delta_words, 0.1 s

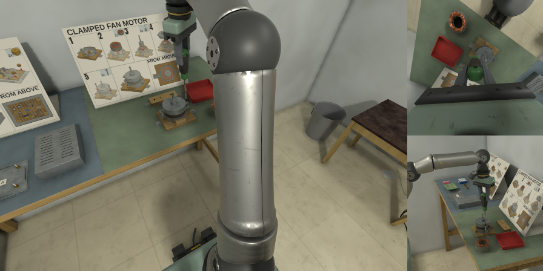R -66 306 614, 0 100 1, -43 0 -90, 32. Base. Camera 540, 0 74 68, 100 0 0

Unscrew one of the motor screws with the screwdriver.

R down 2 ccw 29 close 8 B500500500
